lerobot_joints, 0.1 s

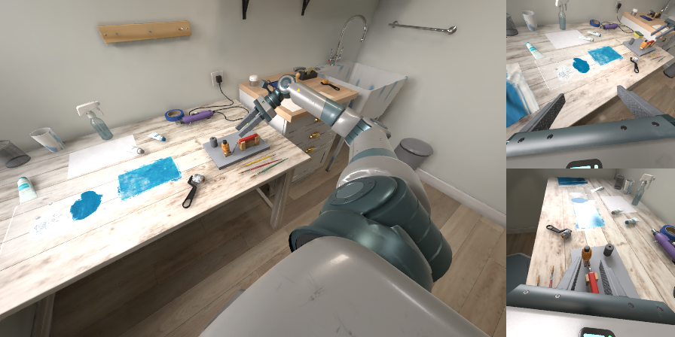R joints 34 70 -22 90 -65 74 -54, 608 -451 132, 35 69 -63, 88 -48 -3, 45. L joints 23 63 1 116 -82 77 -2, 563 358 185, 45 -63 -63, -62 -73 30, 128. Torso joints 603. Base. Camera 112 -56 550, 50 -48 -72, -69 -72 0
{"right_j1.pos": 34.4, "right_j2.pos": 70.2, "right_j3.pos": -21.7, "right_j4.pos": 89.6, "right_j5.pos": -65.0, "right_j6.pos": 73.9, "right_j7.pos": -54.4, "right_grip.pos": 35, "left_j1.pos": 22.6, "left_j2.pos": 63.1, "left_j3.pos": 1.4, "left_j4.pos": 115.6, "left_j5.pos": -81.9, "left_j6.pos": 76.7, "left_j7.pos": -1.6, "left_grip.pos": 100, "t1.pos": 603.5, "forward.pos": 0.0, "left.pos": 0.0, "turn_left.pos": 0.0}

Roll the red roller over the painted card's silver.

{"right_j1.pos": 40.8, "right_j2.pos": 65.2, "right_j3.pos": -22.8, "right_j4.pos": 76.9, "right_j5.pos": -62.0, "right_j6.pos": 88.0, "right_j7.pos": -69.1, "right_grip.pos": 35, "left_j1.pos": 22.6, "left_j2.pos": 63.1, "left_j3.pos": 1.4, "left_j4.pos": 115.6, "left_j5.pos": -81.9, "left_j6.pos": 76.7, "left_j7.pos": -1.6, "left_grip.pos": 100, "t1.pos": 603.5, "forward.pos": 0.2, "left.pos": 0.2, "turn_left.pos": 0.0}
